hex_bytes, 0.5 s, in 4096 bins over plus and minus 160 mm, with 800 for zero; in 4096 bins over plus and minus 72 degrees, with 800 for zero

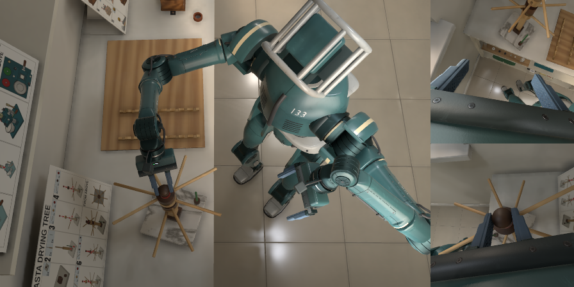R -143 1233 321, 16 77 -62, -97 1 -24, 32. L 208 1140 278, -52 85 -9, -15 1 99, 110. Base. Camera 1614, 1 94 35, 100 -1 0

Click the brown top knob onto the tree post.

7DC80082E80080080099A800800800800800800000800800800
